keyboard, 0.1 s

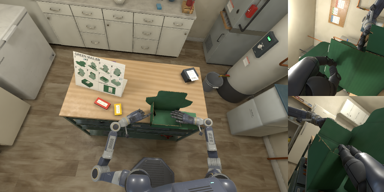R 364 1081 320, -64 77 3, -72 -62 30, 28, tips 49 106 74, 27 143 97, 4 154 102, -17 145 97, -39 123 85. L 82 991 356, 51 56 66, -75 66 3, 0, tips 33 -78 94, 29 -110 121, 5 -40 64, -10 -37 59, -22 -38 54. Base. Camera 1972, 8 89 45, 100 -9 0

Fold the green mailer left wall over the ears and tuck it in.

-
